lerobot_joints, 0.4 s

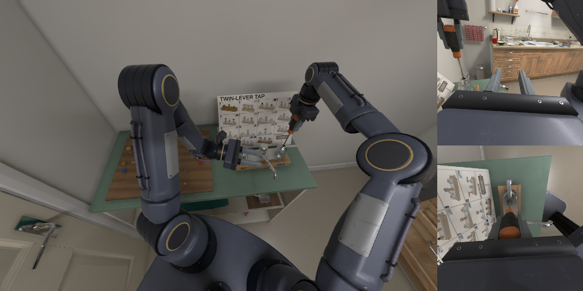R joints -13 56 22 44 -36 92 86, 608 -53 1118, 0 0 -100, -83 -55 0, 29. L joints -8 32 -22 129 89 79 -163, 391 37 1099, 23 -97 -5, -97 -23 0, 36. Torso joints 577. Base. Head 25 52. Camera 41 33 1584, 56 27 -79, 43 -90 0
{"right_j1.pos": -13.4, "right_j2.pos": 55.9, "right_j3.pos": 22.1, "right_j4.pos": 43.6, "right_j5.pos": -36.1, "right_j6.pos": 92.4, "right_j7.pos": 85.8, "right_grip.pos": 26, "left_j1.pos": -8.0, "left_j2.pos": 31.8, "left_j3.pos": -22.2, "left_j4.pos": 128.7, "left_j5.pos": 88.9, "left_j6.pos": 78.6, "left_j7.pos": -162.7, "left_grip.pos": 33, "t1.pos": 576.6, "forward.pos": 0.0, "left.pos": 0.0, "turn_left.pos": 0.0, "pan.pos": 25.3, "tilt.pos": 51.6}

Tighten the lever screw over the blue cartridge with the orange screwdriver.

{"right_j1.pos": -16.0, "right_j2.pos": 55.9, "right_j3.pos": 15.4, "right_j4.pos": 42.8, "right_j5.pos": -31.1, "right_j6.pos": 91.4, "right_j7.pos": 134.8, "right_grip.pos": 0, "left_j1.pos": -8.0, "left_j2.pos": 31.7, "left_j3.pos": -22.2, "left_j4.pos": 128.6, "left_j5.pos": 88.9, "left_j6.pos": 78.6, "left_j7.pos": -162.7, "left_grip.pos": 33, "t1.pos": 576.5, "forward.pos": 0.0, "left.pos": 0.0, "turn_left.pos": 0.0, "pan.pos": 25.3, "tilt.pos": 51.6}
